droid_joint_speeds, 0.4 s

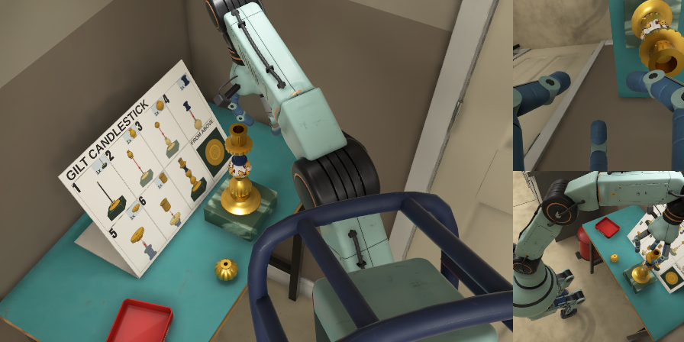R joints 38 18 54 -5 108 2, 361 -302 349, -25 -7 -97, 73 -66 -14, 60, tips 0 -38 147, 33 19 147, -33 19 147. Torso joints 139. Base. Camera 1 430 1144, 30 -57 -76, -89 -47 0

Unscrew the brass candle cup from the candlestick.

[0.03, 0.12, -0.14, 0.41, -0.25, 0.98, 0.57, 0.000, 0.000, 0.000, 0.000, 0.000, 0.000, 0.000, 0.000, 0.000, 0.000, 0.000, 0.000, 0.000]
